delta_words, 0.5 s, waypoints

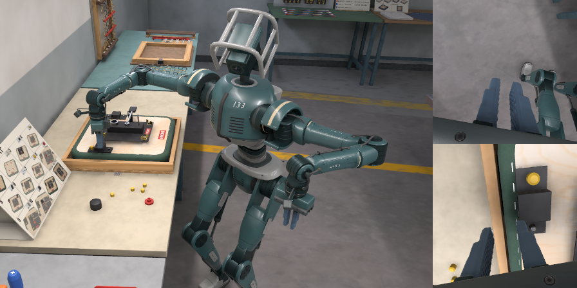R -460 898 1531, -1 100 0, -13 0 99, 30. L 265 844 988, 0 100 1, -78 -1 62, 14. Base. Camera 1030, 2 50 87, 100 -4 0

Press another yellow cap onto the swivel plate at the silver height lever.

R right 150 down 7 near 120 ccw 26 L right 0 B500500500
